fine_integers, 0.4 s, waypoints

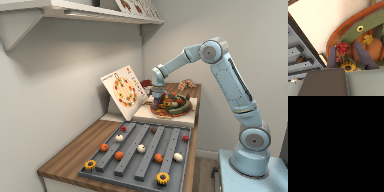R 553 -174 946, 14 -2 -99, -11 -99 0, 44. Base. Camera 291 802 1363, 30 -89 -34, -95 -31 -4
55294,-17380,94634,31170,-1774,2211,4370,0,0,0

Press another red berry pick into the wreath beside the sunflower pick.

55284,-16760,97127,31167,-1776,2198,4370,0,-25,-2
